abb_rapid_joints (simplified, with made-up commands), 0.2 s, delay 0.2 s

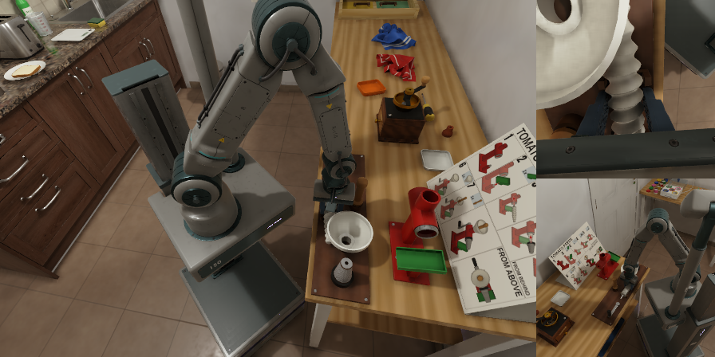R joints -60 30 1 135 -1 15 -69, 230 306 839, 0 0 -100, -75 -66 -1, 38. Torso joints 530. Base. Camera 525 -91 1571, -55 34 -76, 60 80 -8
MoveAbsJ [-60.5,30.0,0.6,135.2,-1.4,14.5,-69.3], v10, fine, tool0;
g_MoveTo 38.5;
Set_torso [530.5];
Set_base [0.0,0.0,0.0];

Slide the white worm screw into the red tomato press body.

MoveAbsJ [-63.7,25.5,0.5,136.3,-1.0,17.9,-66.5], v150, fine, tool0;
g_MoveTo 28.5;
